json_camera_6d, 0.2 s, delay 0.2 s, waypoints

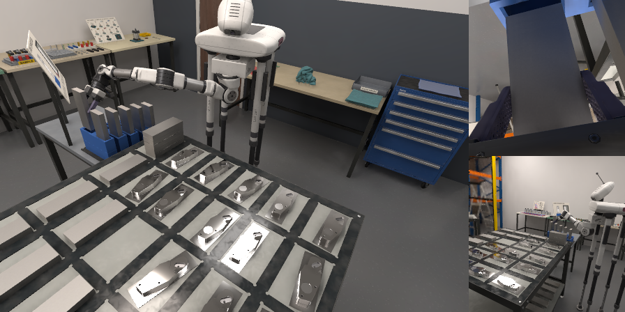R -783 -247 1361, -44 90 -8, 83 36 -42, 75. Base. Camera 820, 6 -81 -58
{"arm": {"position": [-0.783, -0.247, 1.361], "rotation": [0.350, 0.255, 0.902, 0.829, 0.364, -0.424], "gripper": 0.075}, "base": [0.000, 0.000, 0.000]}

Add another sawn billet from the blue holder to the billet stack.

{"arm": {"position": [-0.776, -0.271, 1.344], "rotation": [0.345, 0.261, 0.902, 0.829, 0.365, -0.423], "gripper": 0.065}, "base": [0.000, 0.000, 0.000]}
